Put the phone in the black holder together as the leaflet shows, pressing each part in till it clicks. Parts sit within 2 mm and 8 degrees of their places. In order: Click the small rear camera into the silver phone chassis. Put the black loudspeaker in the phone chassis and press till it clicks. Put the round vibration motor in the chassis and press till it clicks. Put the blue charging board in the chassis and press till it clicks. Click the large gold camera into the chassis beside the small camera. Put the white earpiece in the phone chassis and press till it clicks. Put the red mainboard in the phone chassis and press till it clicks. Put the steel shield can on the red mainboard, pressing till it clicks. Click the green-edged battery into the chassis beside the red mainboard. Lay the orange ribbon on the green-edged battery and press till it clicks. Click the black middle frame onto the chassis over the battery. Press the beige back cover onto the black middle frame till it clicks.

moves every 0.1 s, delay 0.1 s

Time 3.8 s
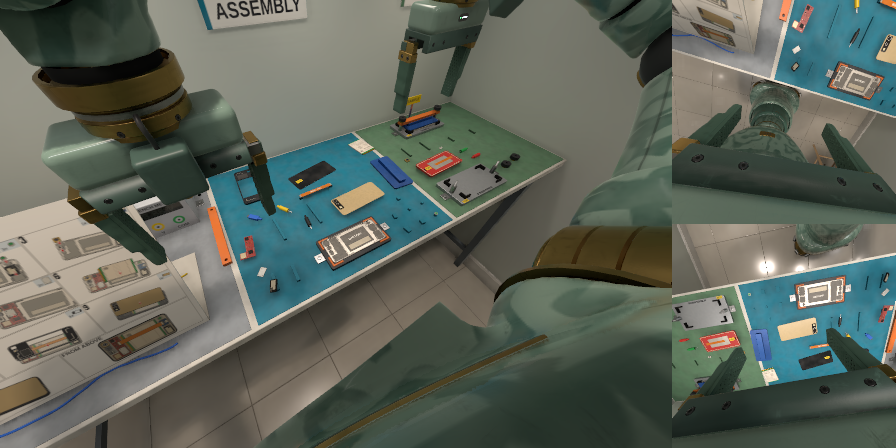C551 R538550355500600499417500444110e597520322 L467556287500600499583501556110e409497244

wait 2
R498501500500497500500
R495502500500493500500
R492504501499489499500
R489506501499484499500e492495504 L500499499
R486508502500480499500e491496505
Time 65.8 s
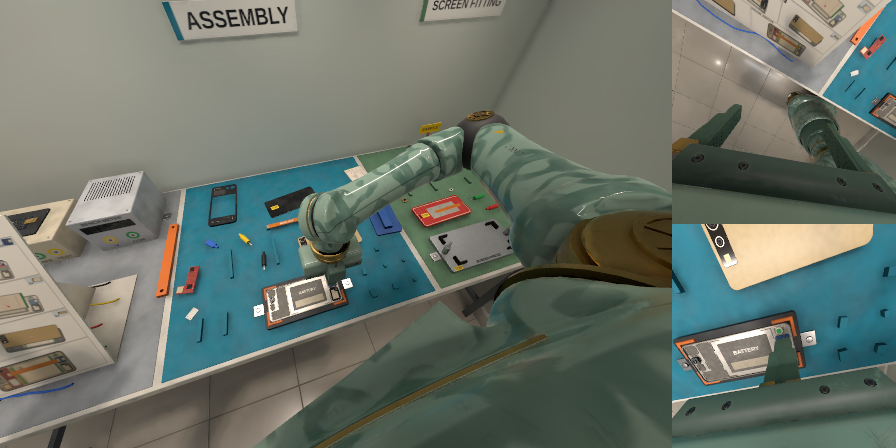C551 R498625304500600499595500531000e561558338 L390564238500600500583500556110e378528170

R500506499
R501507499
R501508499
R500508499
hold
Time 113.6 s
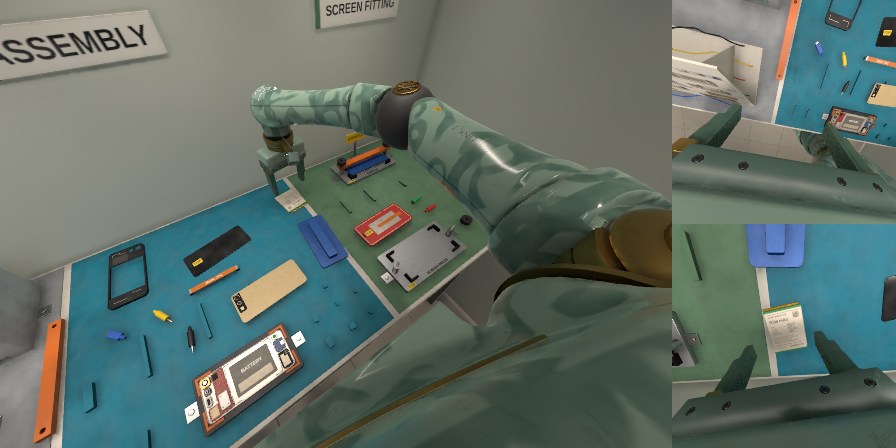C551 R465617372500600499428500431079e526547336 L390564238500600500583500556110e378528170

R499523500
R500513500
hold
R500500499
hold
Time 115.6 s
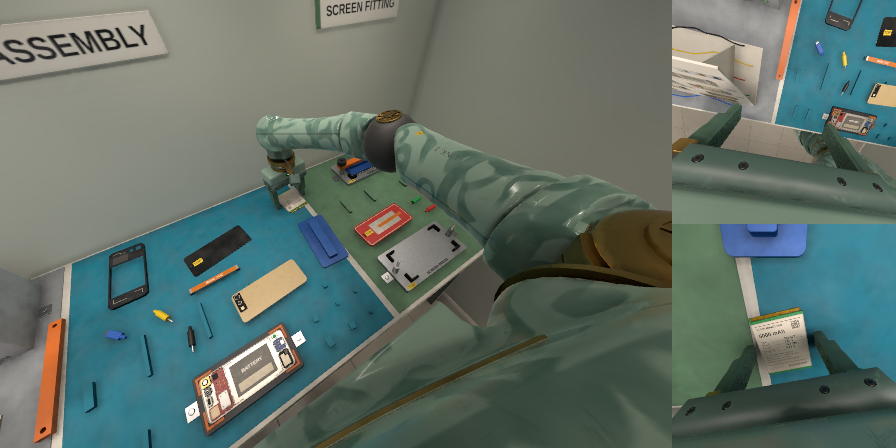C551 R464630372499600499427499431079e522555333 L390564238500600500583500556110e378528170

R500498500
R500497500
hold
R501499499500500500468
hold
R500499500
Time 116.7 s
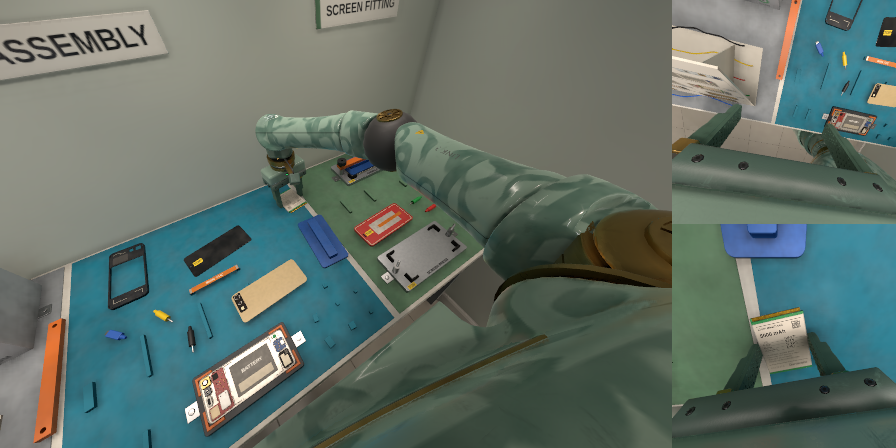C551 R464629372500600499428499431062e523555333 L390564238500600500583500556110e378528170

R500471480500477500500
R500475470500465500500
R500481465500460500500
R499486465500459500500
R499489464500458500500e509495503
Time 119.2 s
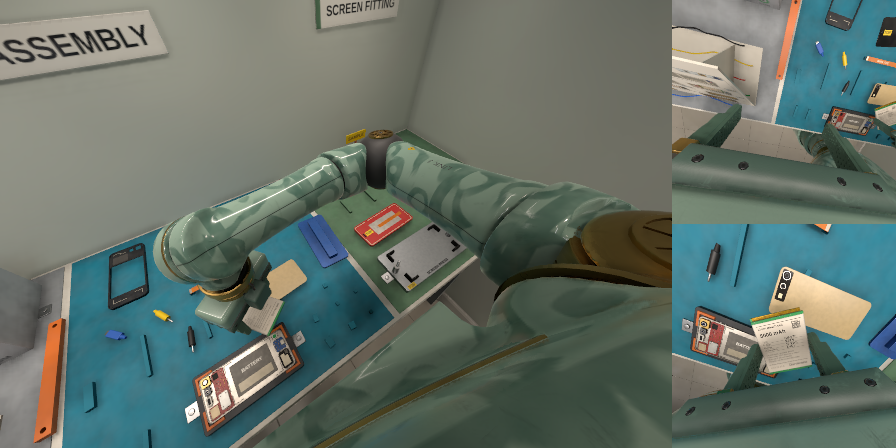C551 R464613281500600499523501597062e519562330 L390564238500600500583500556110e378528170

R499509465500459500500
R500512466499460500500
R500515469499463500500
R500517477500472500500
R500517485500483500500
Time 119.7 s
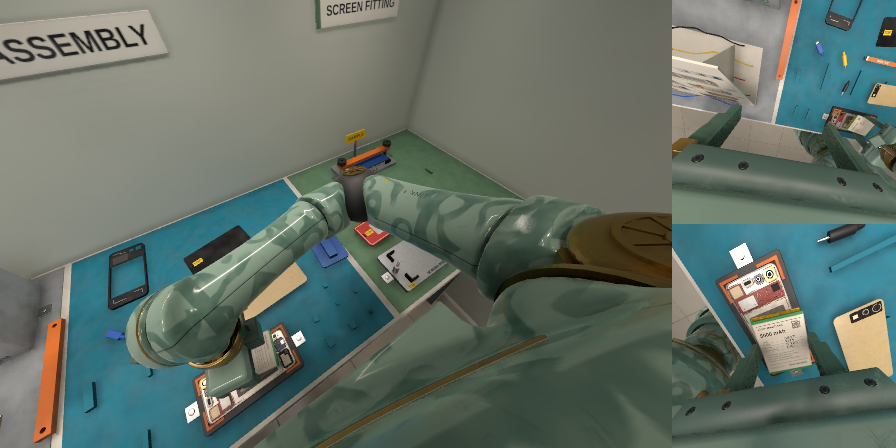C551 R463620263501600499452501588062e510572320 L390564238500600500583500556110e378528170

R501511493500492500500
hold
R500499500
Re502503499
hold
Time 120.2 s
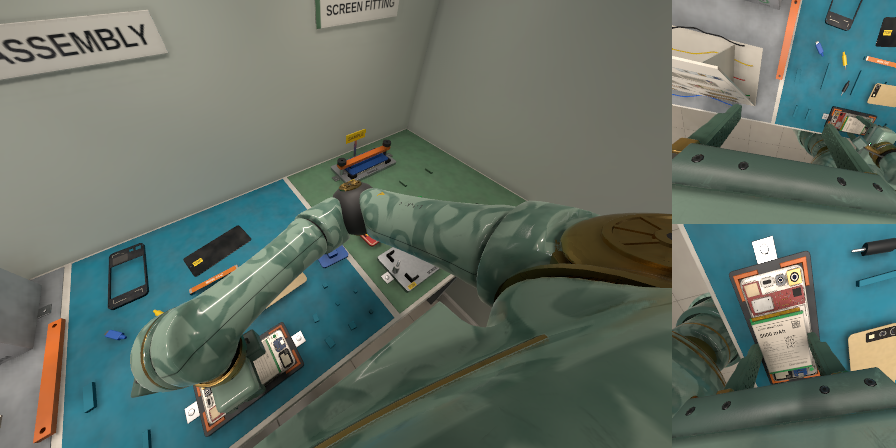C551 R463623261501600499443501582062e509577317 L390564238500600500583500556110e378528170

hold
R501502502
R501504503
R500504502
R500503501
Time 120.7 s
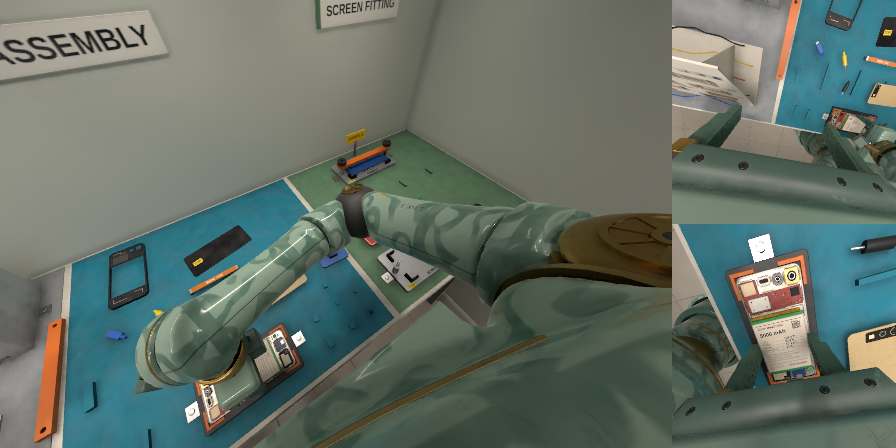C551 R463625262501600499443501582062e510579316 L390564238500600500583500556110e378528170

R500503500
R501503500
R501504500
R501507500
R501509500
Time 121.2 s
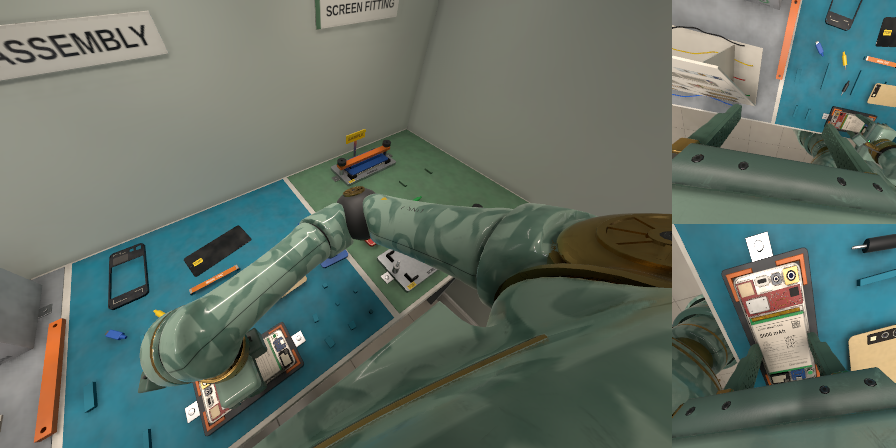C551 R463626262500600499443501582062e511580316 L390564238500600500583500556110e378528170

R500510500
R500511500
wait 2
R501506500
R501502500
R501501500
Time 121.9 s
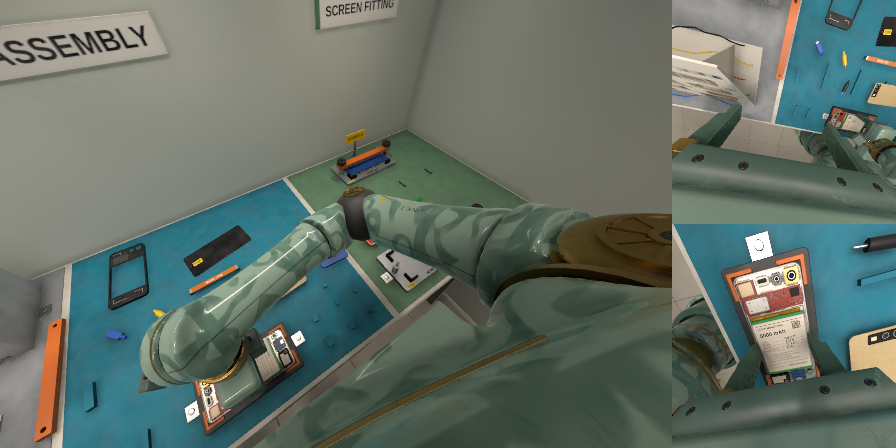C551 R463626262500600499443501582062e510580316 L390564238500600500583500556110e378528170

R501501500500500500517
hold
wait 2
R500499500
hold
hold
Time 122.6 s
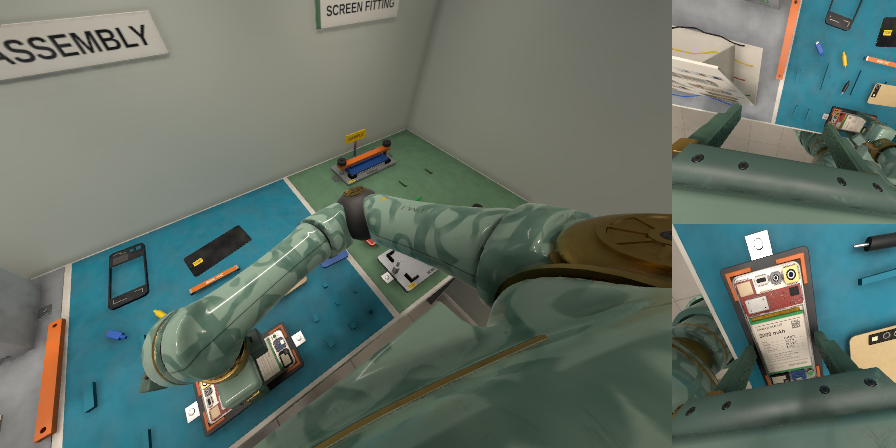C551 R463626262500600499443501582079e511580316 L390564238500600500583500556110e378528170

hold
R501487501 L506506510500506500492
R503472504500502500500 L513513521500514500478
R511462514500505500500 L519521532500521500500
R520458524500508500500e513463527 L524526539500525500486
R527460533500511500500e527464531 L527529544501528500500
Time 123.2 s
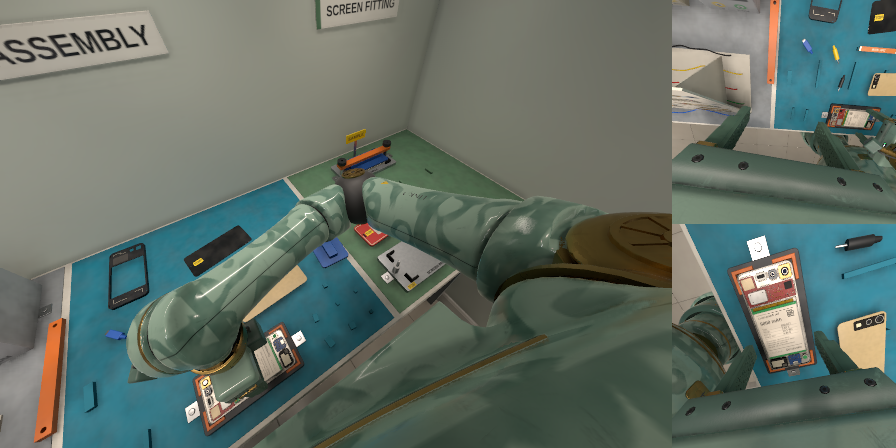C551 R466616265500600499446501584079e510571321 L395569246500600499592500540088e377527178

R531467539500513499500e539468531 L527529545501528500486
R534473542500514499500e549473528 L526530544501528500500
R536478545500515499500 L526531543501528500485
R537482546500515499500 L527532543501528500500
R537484546500516500500 L527532543502528500486
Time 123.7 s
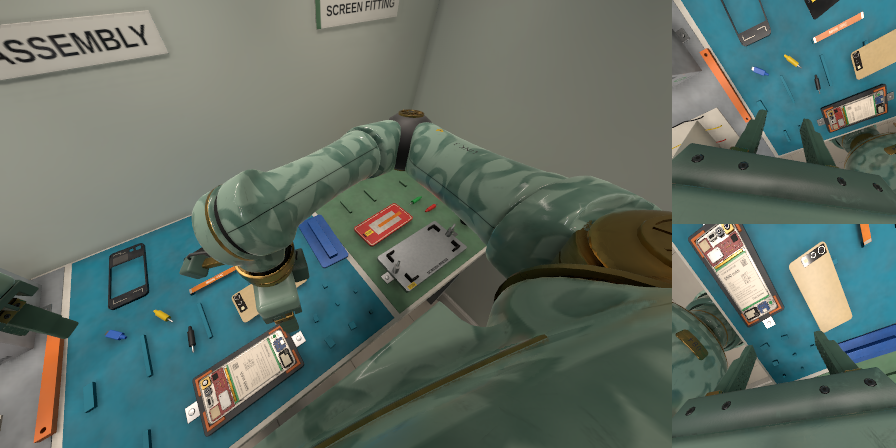C551 R482599286500600499467501595079e532555337 L408586270500600499599500489045e375531206

R538487547501516500500 L526533542502528500500
R538488547501516499500 L525533542501527500494
R538490548500516499500 L524535542501526500500
R538492548500516499500 L524537540501526500500
R539493548501516499500 L523538537502524500500
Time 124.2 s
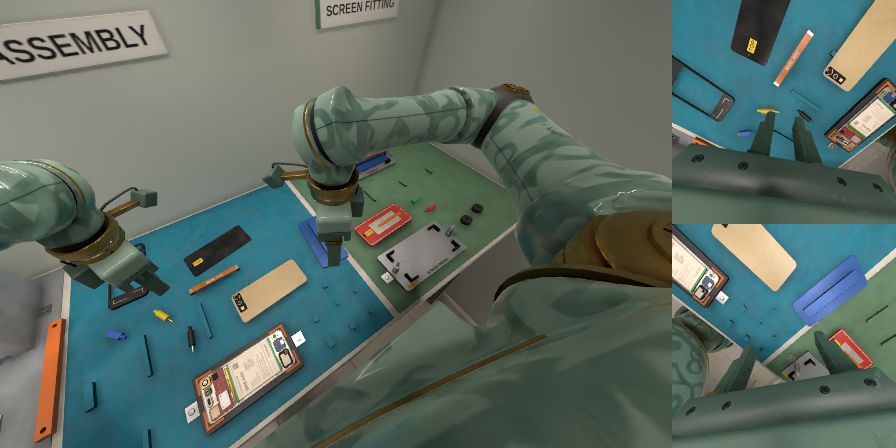C551 R501592311499600499497501600079e567548339 L421604293500600499582499442025e383545232

R538493548501515499500 L519538532502521501500
R537494545501515500500 L513533522501515501500
R534496541501514500500 L507525513501508500500
R527498532500511499500 L503513505501504500500
R518498522500508499500 L501504501
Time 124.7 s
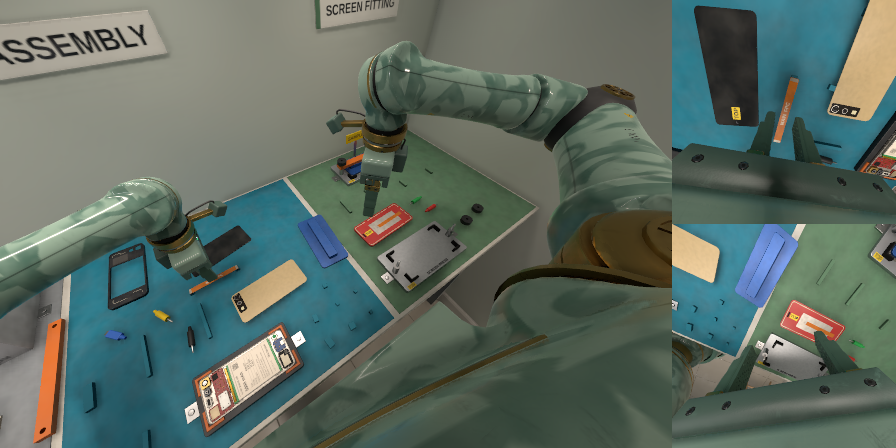C551 R520589336499600500525500597079e591545329 L430622307500600500559499419025e394559244

R510499512
R503500504501501500500
R500500500
hold
hold
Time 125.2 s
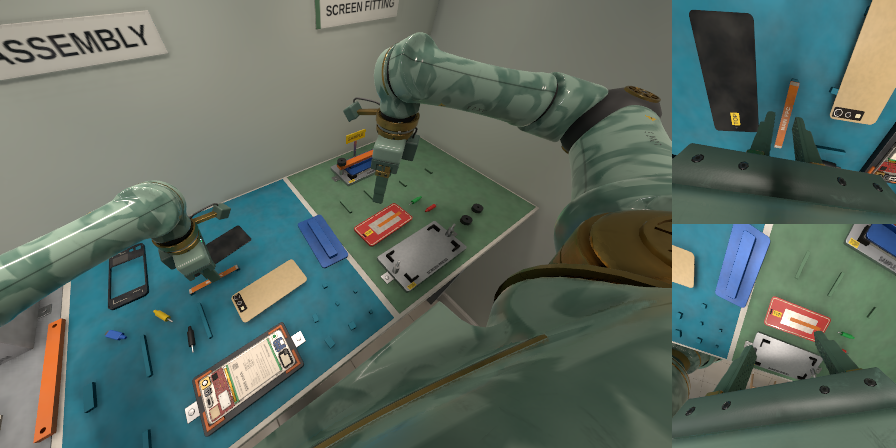C551 R525589342500600500532500595079e595545327 L430623307500600500558500418025e395560245

hold
L499500499
L499502498
L499504497
L499504497
L499504497
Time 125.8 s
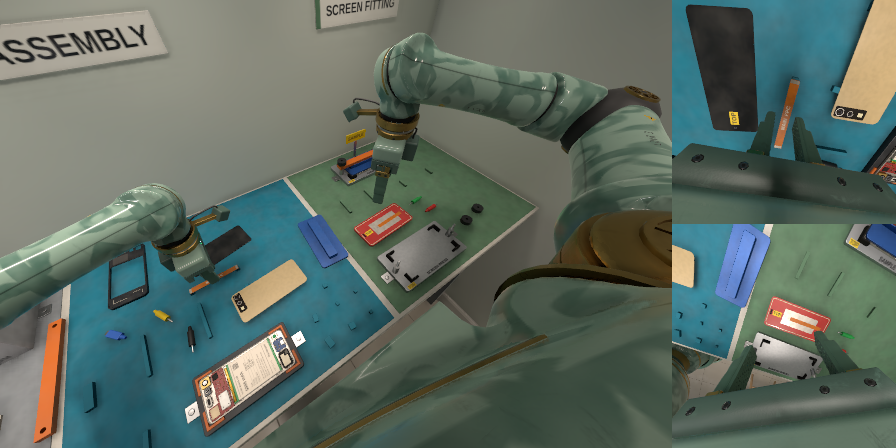C551 R525589342500600500531500595079e595545327 L429624307500600500558500418025e394561244

L500504497
L500505498
L500505499
L500505500
L500505500
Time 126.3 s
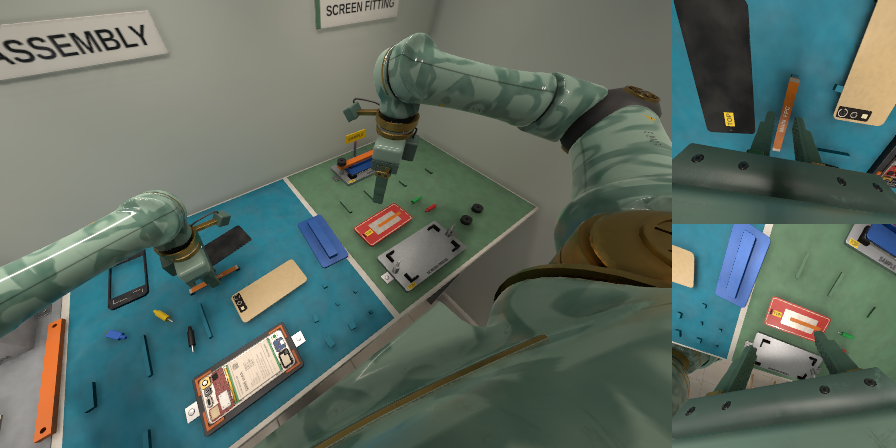C551 R525589342500600500531500595079e595545327 L429627306500600500558500418025e394563243

L500505500
L501505500
L501505500
L500506499
L500505499
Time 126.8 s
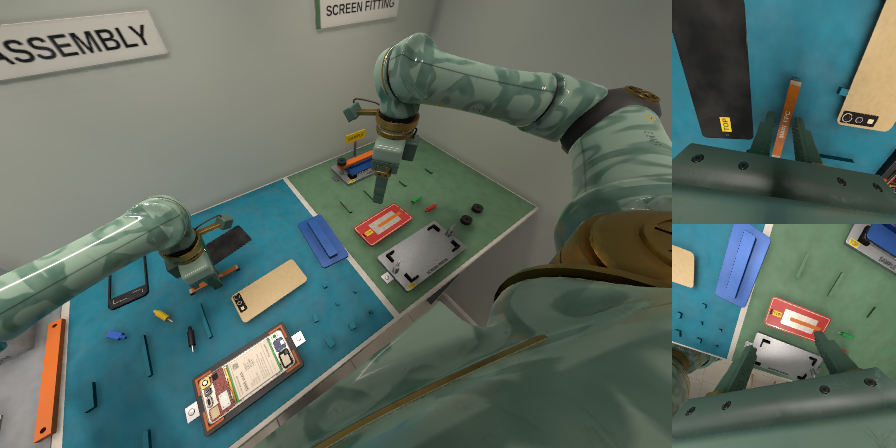C551 R525589342500600500531500595079e595545327 L429630306500600500558500418025e395564243

L500500499
hold
hold
hold
hold
hold
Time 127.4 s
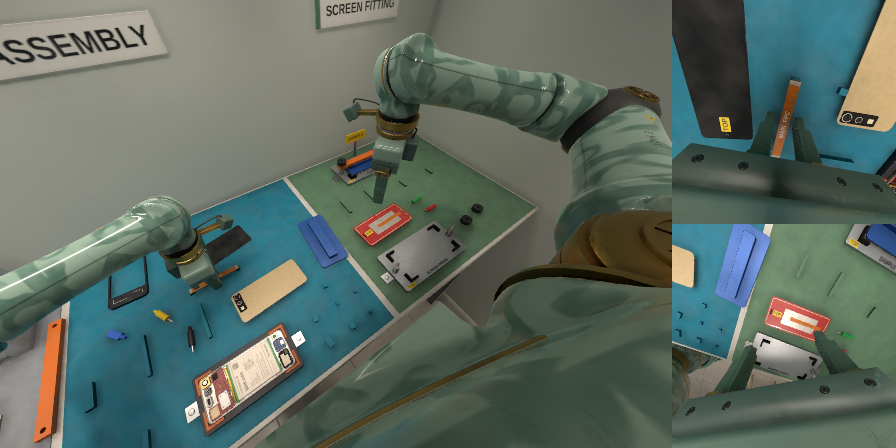C551 R525589342500600500531500595079e595545327 L429630306500600500558500418025e395564243

L499495500
L499491500
L500493500
L501497499500499500475
hold
hold
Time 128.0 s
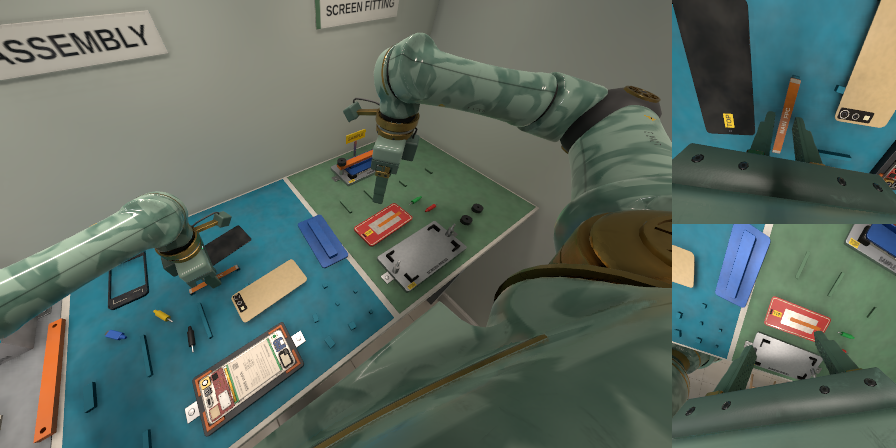C551 R525589342500600500531500595079e595545327 L429628306500600500558500419024e394563243

hold
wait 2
L503486496
L507472490
L517469477500501500500
L526474464
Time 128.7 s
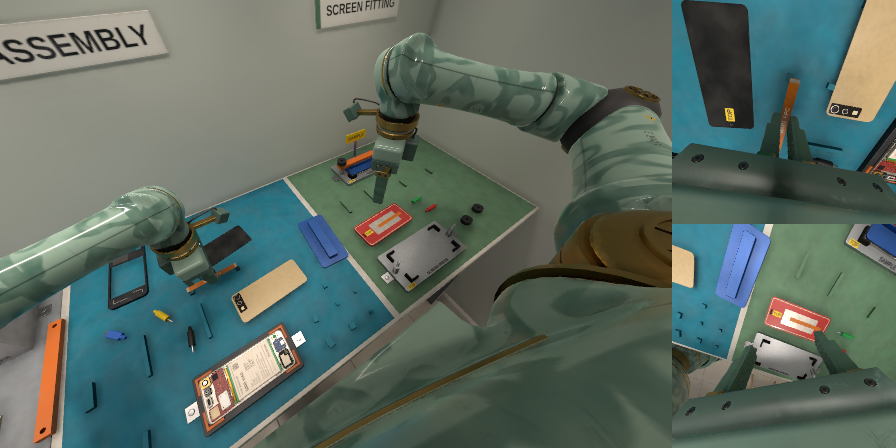C551 R525589342500600500531500595079e595545327 L431622304500600501558501419011e393559242

L531483457
L534491455499501500500
L535498453
L535502453499501499500
L534510455
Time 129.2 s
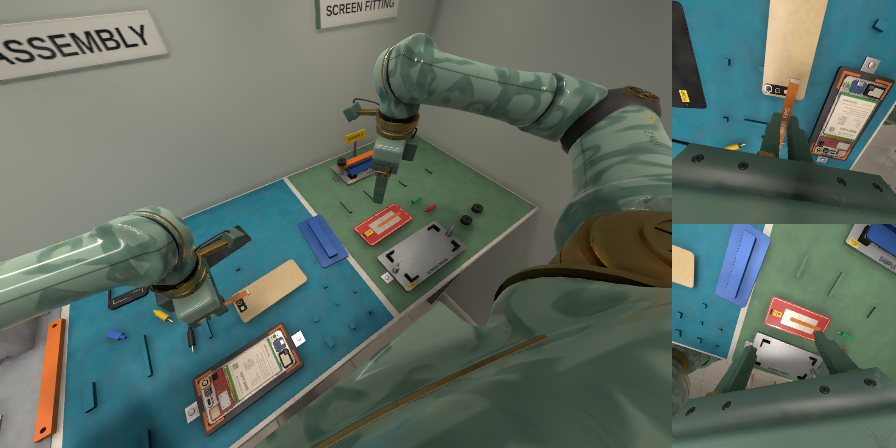C551 R525589342500600500531500595079e595545327 L447614282499600501557502418011e389552240

L531517459e508516506
L522521470
L513521482
L506514492
L502505498500501500500
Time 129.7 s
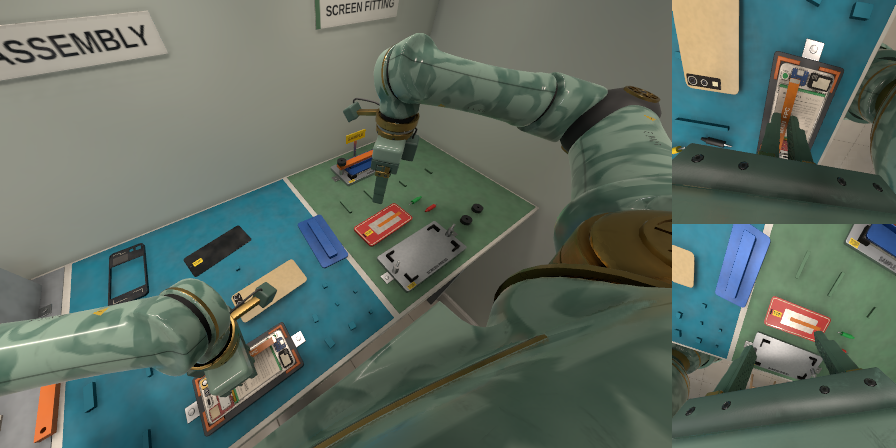C551 R525589342500600500531500595079e595545327 L461622265500600500557500418011e392560242

hold
L500499500
hold
hold
L500502499
L499504499500499500500
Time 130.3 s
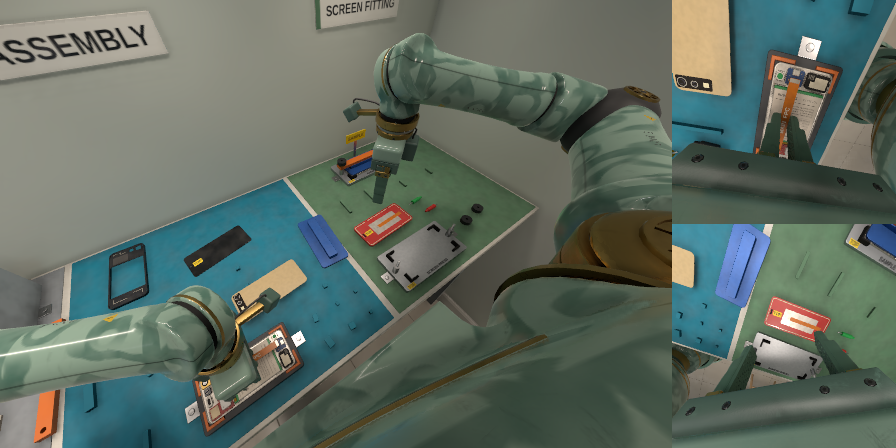C551 R525589342500600500531500595079e595545327 L461624264500600500556500417011e393561242

L499504499
L500503499
L500502500
L500501500500500500510
L500500499500500500508
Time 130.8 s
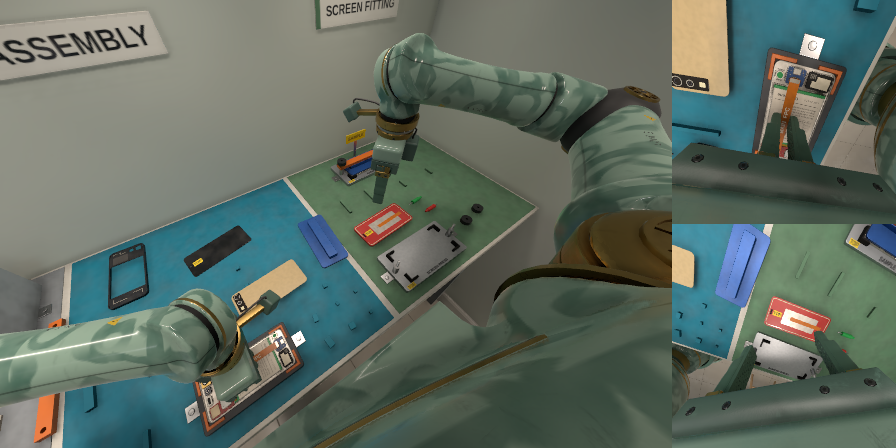C551 R525589342500600500531500595079e595545327 L461626264500600500557500418011e393562241

hold
hold
L500499500
L500497500
L500494500
hold
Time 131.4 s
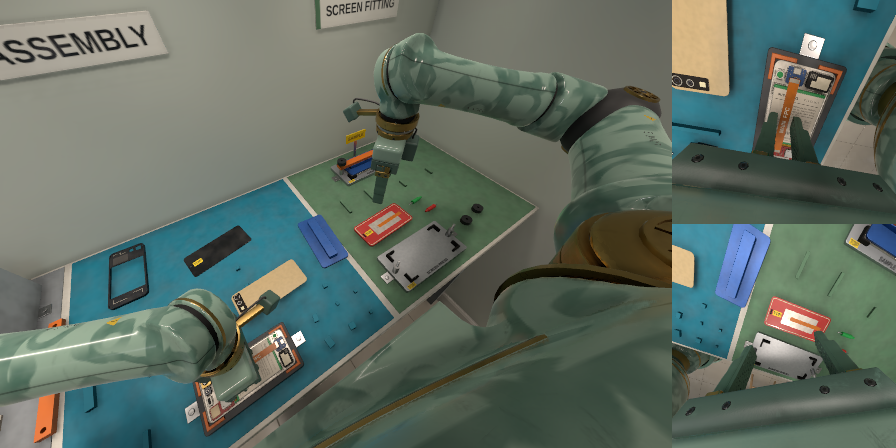C551 R525589342500600500531500595079e595545327 L461625264500600500557500418019e393562241

hold
hold
L500499500500500500481
hold
hold
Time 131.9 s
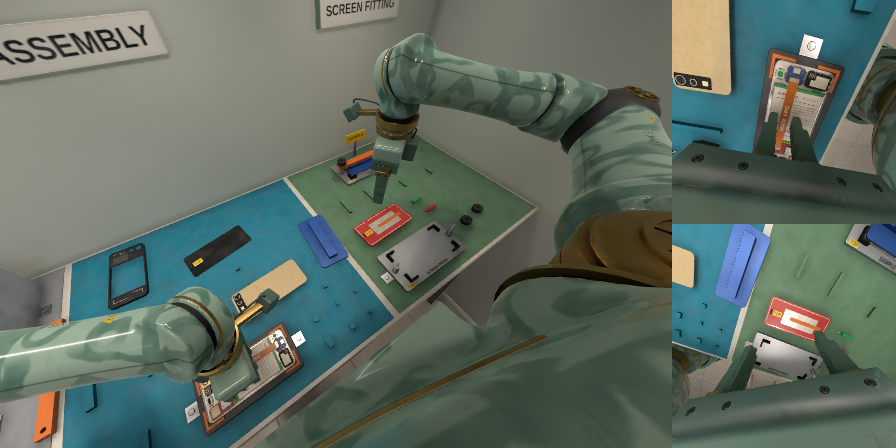C551 R525589342500600500531500595079e595545327 L461624264500600500557500418005e392561242

L501500499
L501501499
L501502499
L501504500
L500505500
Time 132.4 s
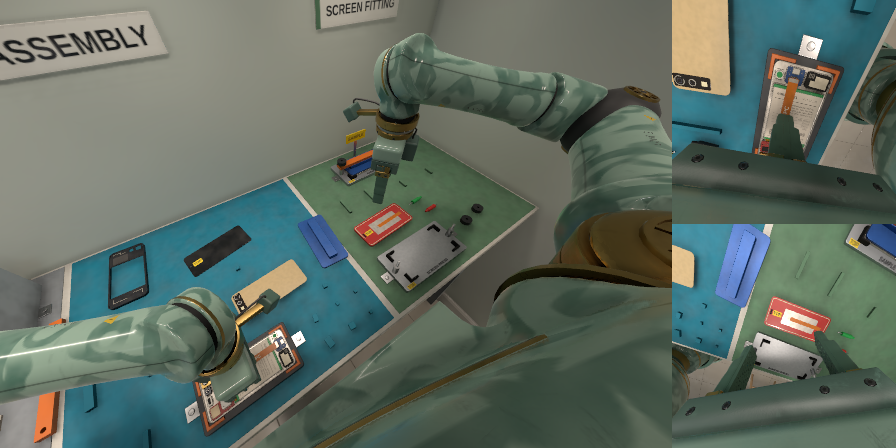C551 R525589342500600500531500595079e595545327 L461625264500600500557500418000e393561242

L500506500
L500507499
L500508500
hold
hold
L498495500500501500500
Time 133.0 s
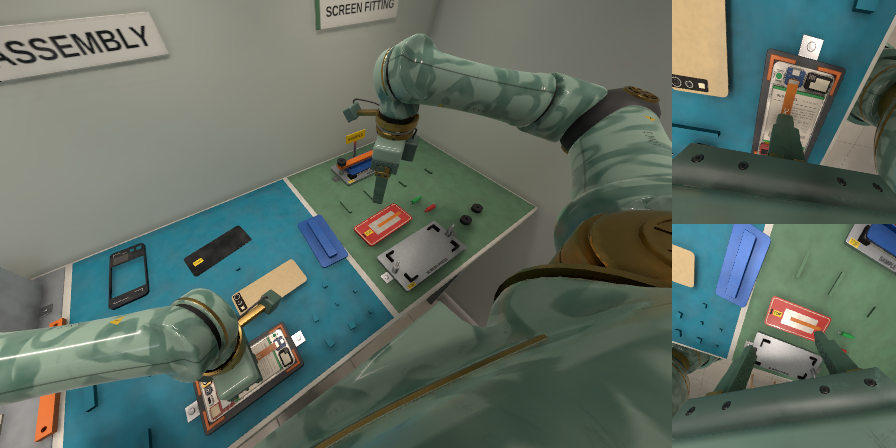C551 R525589342500600500531500595079e595545328 L461626264500600500557500418000e393562242

L493482503500503500516
L479473511500511500500
L465473519500520500529e480484478
L455479524500525500500e479492472
L451485526500527500515e483496473
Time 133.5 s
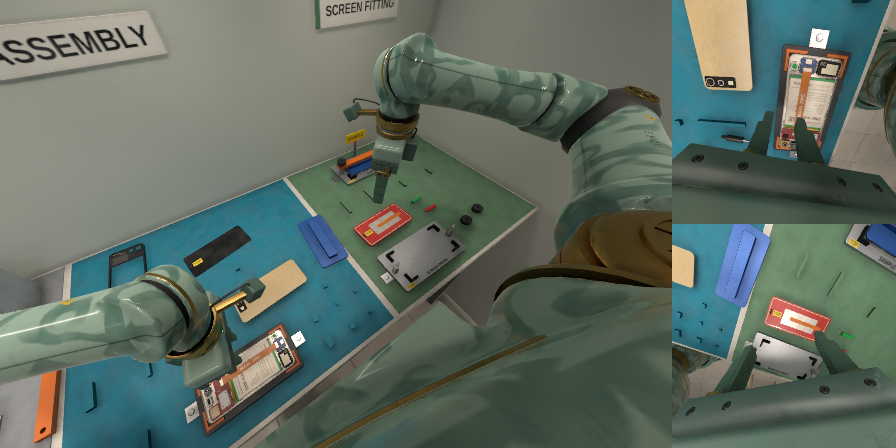C551 R525589342500600500531500595079e595545327 L452617269500600500543500410032e387555237

L450490527500527501500e487500477
L451494526501527501514
L450497526501528501500
L449498527501528501515
L450500528501528501500
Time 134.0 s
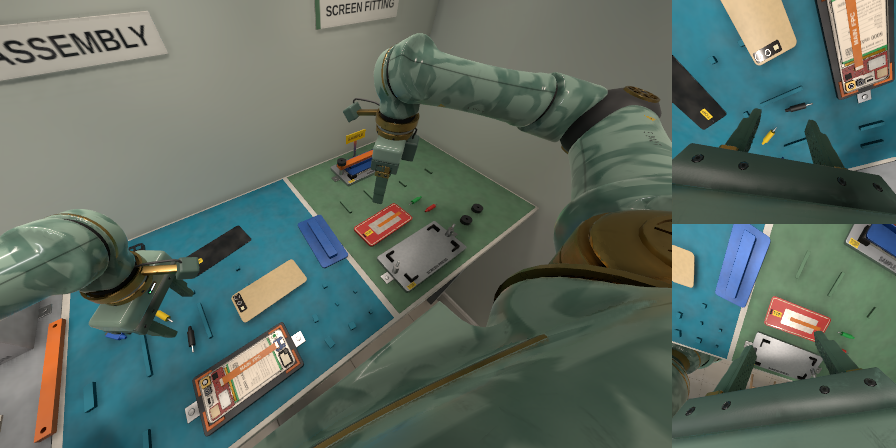C551 R525589342500600500531500595079e595545327 L426612283501600500493500400061e381555226

L450502527500528501515
L451504527500527502500
L451507528501527502500
L451510528501528501500
L452513527501527501500
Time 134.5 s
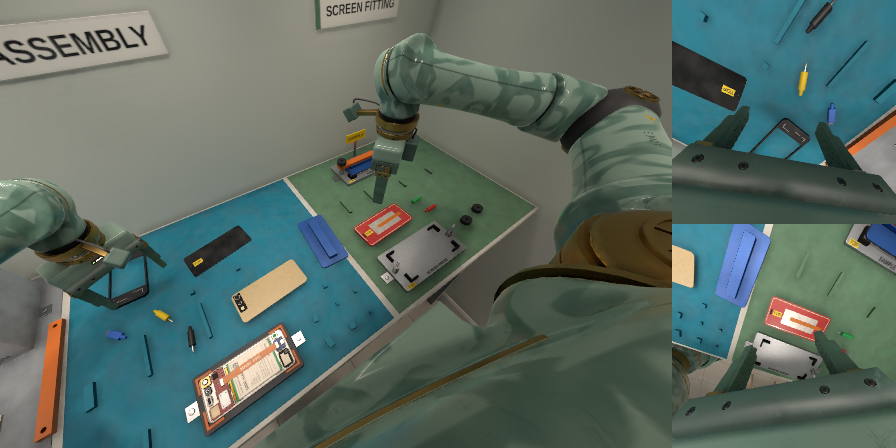C551 R525589342500600500531500595079e595545327 L399613297501600499445500416091e383559227

L456518525501525501500
L462522521501522501500
L475524514501515502500
L487521508501508502500
L495513504
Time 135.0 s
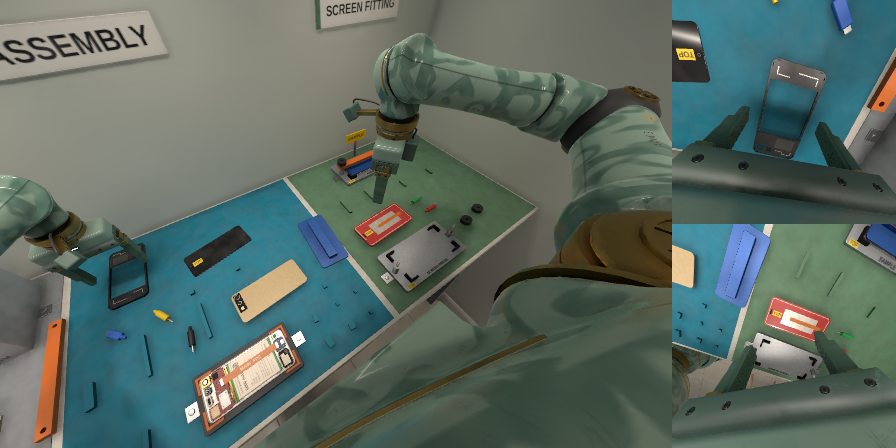C551 R525589342500600500531500595079e595545327 L377623309501600499416501446091e391564238

L499505502501501501500
hold
L501499500
hold
hold
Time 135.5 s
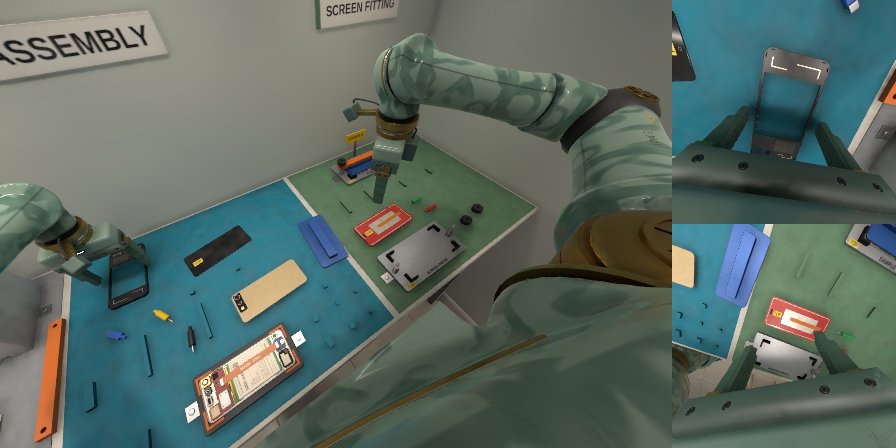C551 R525589342500600500531500595079e595545327 L376626310500600500414500448091e393565239

L501501500
L501502500
L501502500
L501502500
L501504500
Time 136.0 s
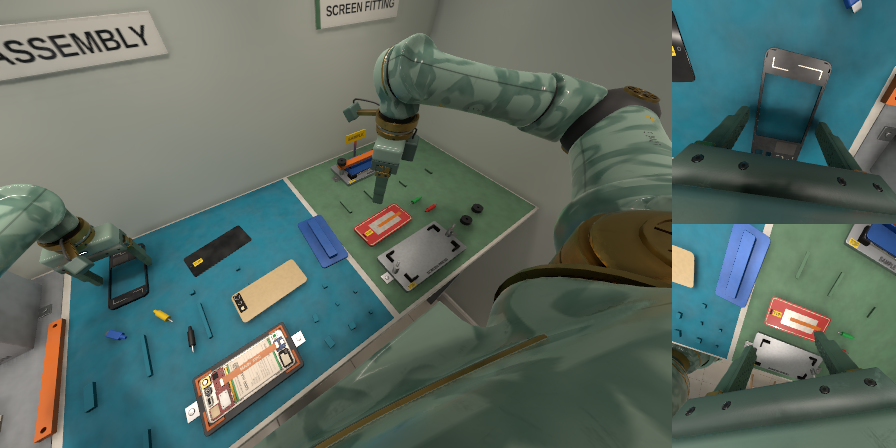C551 R525589342500600500531500595079e595545327 L376627310500600500414500448091e393566240

L500505499
L500505499
L500505500
L501505500
L501505500
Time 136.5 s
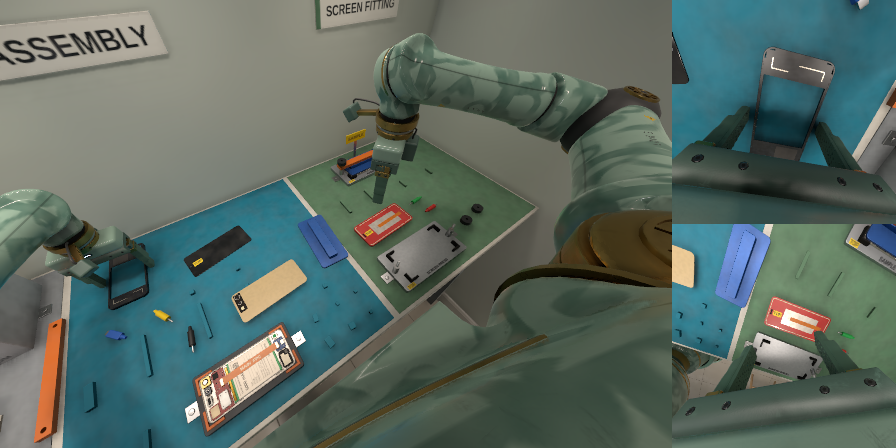C551 R525589342500600500531500595079e595545327 L376630310500600500414500448091e394567240

L500499500
hold
hold
hold
hold
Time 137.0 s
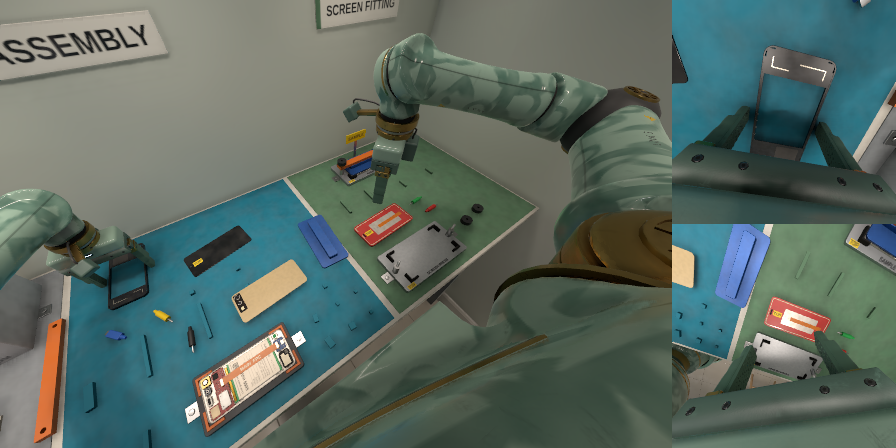C551 R525589342500600500531500595079e595545327 L376630310500600500414500448091e394567240

L500500499
hold
L501498499
hold
hold
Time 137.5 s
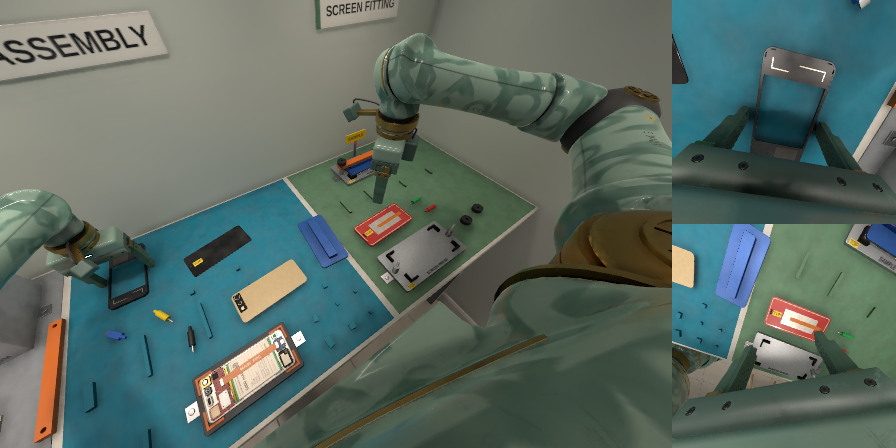C551 R525589342500600500531500595079e595545327 L376630310500600500414500448091e393567240

L500499500500500500470
hold
hold
hold
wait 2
L503487498500498500500
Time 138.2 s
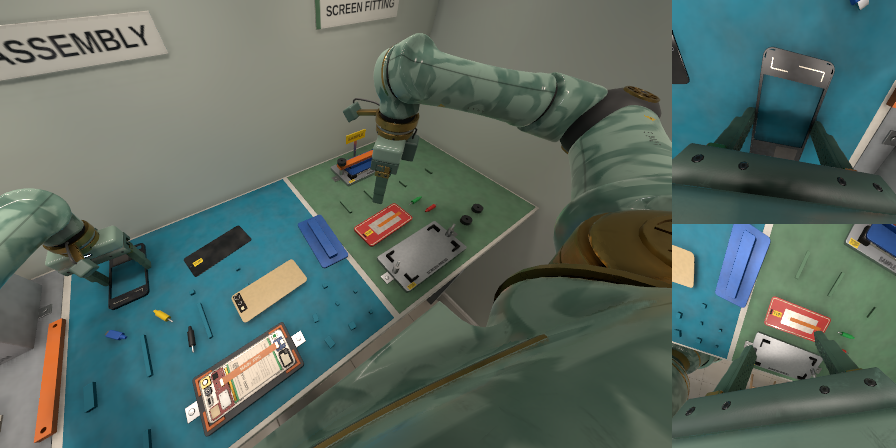C551 R525589342500600500531500595079e595545327 L376630310500600500414500448076e393567240

L508475495500495500500
L521469487500488500500
L535470479500481499500
L544476474500477499500
L548483471499474499500
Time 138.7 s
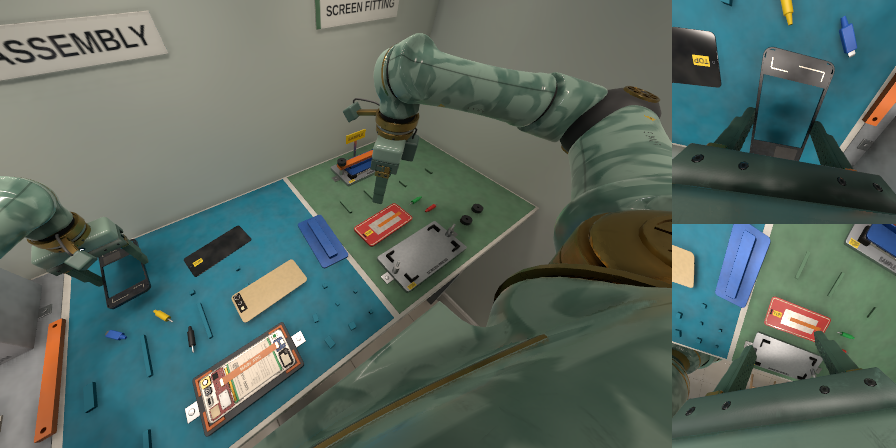C551 R525589342500600500531500595079e595545327 L385618305499600501425500434076e387564232

L550489470499473498500
L549492470499473498500
L550494470499473499500
L550496470498473499500
L550498470499472498500
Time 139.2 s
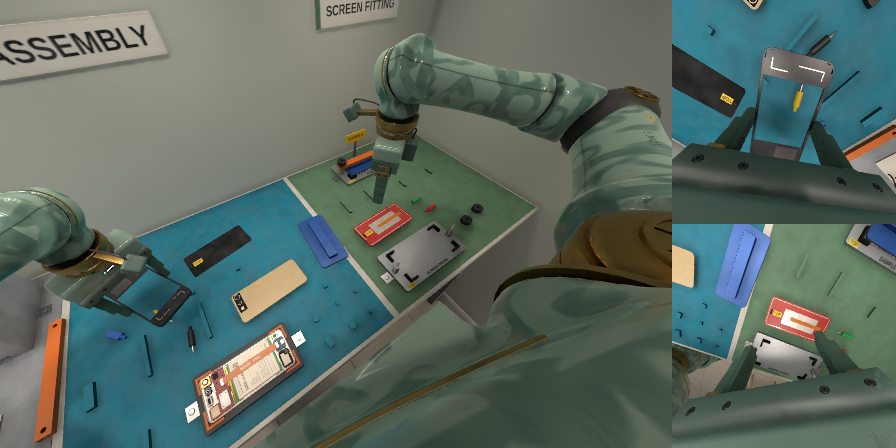C551 R525589342500600500531500595079e595545327 L411612290499600501464501407076e381559223

L550500470499472498500
L550503470499473499500
L551505470499473499500
L550507470499473499500
L549510471499473499500
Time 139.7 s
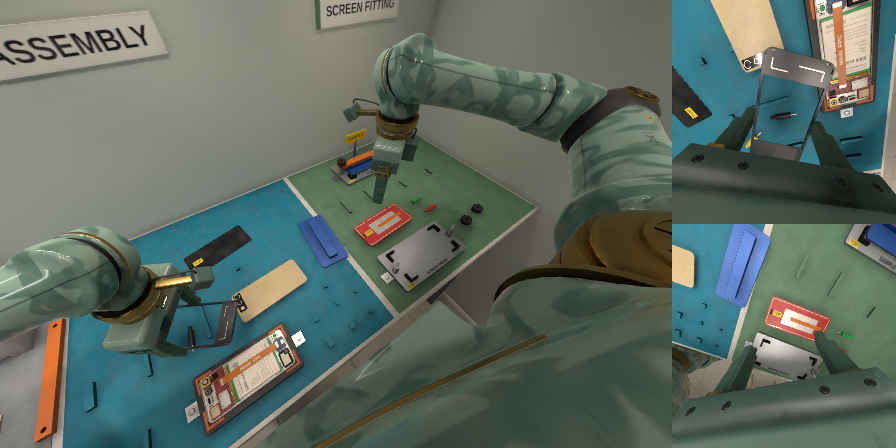C551 R525589342500600500531500595079e595545327 L437613274499600501515501401076e382555228

L546515473499475499500
L541518476500478499500
L529520483500485499500
L515519490500492499500
L506511495500496499500
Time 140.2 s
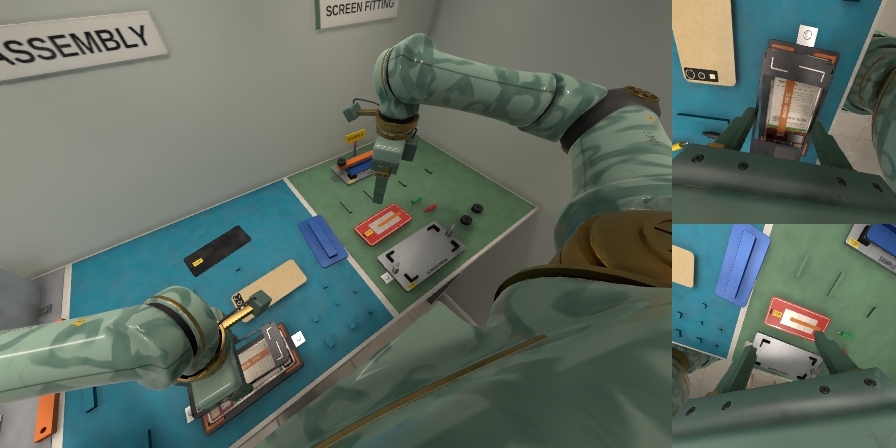C551 R525589342500600500531500595079e595545327 L459621262499600500554501416076e391559240

L502503498
L501500500
hold
L500500500
L499502500
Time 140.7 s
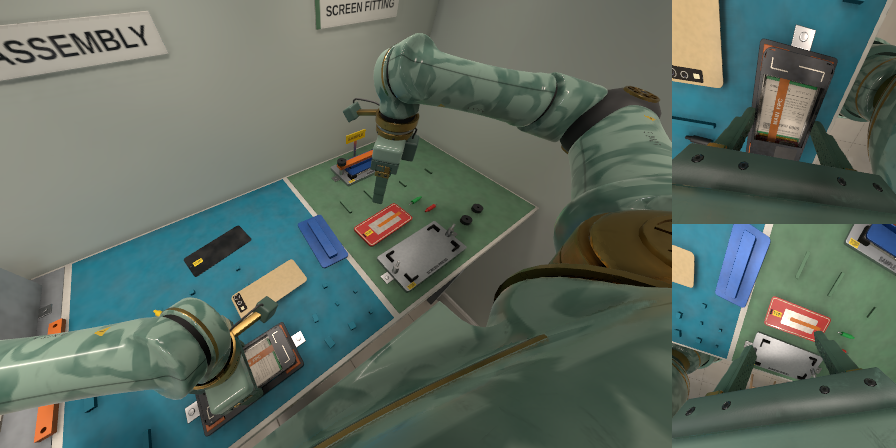C551 R525589342500600500531500595079e595545327 L461624261500600500557500418076e392562240

L499504500
L500504500
L500503500
L500503500
L500504500
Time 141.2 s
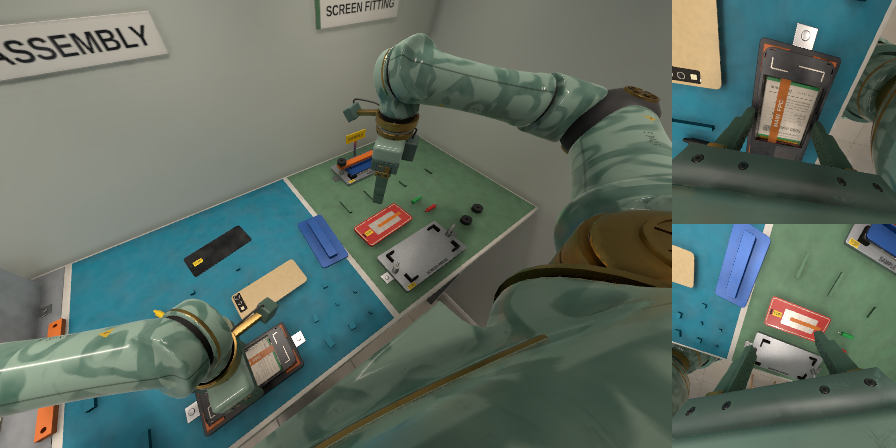C551 R525589342500600500531500595079e595545327 L461626261500600500556500417076e392563240

L500504500
L500507500500500500500
L500509500
L500511500
hold
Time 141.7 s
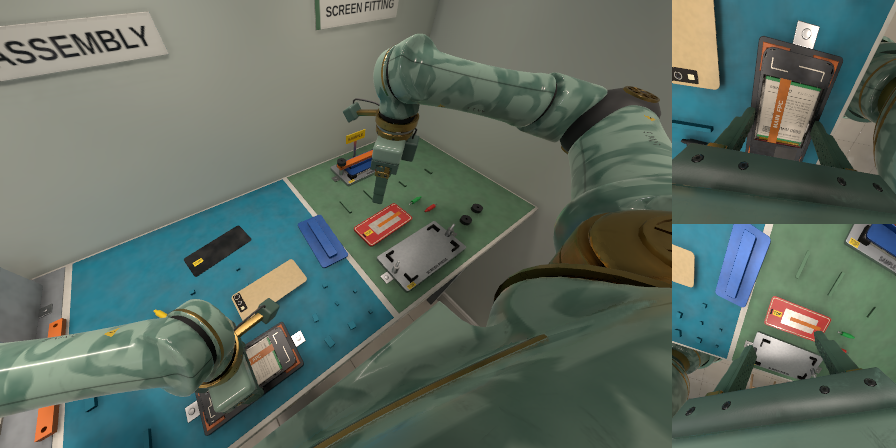C551 R525589342500600500531500595079e595545328 L460627261499600500556500417076e392563240

hold
L500505500
L500501500
L500500500
L500500500500500500510
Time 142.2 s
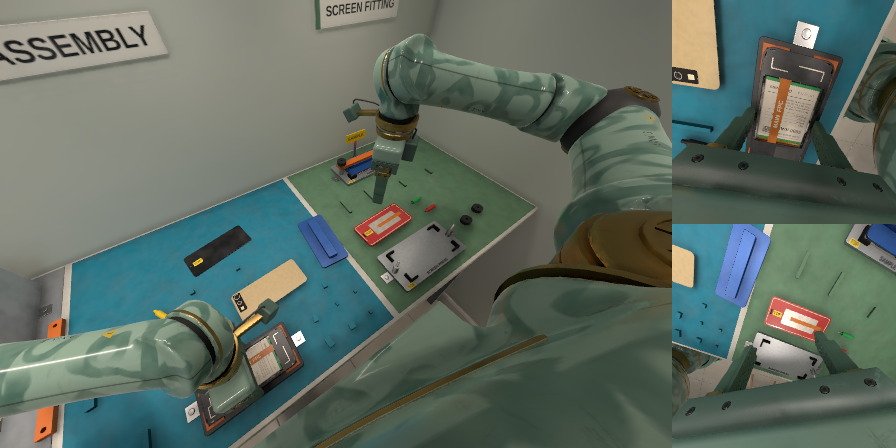C551 R525589342500600500531500595079e595545327 L461626261500600500556500417076e392563240

L500500500500500500509
hold
hold
hold
hold
L500488502e500494502
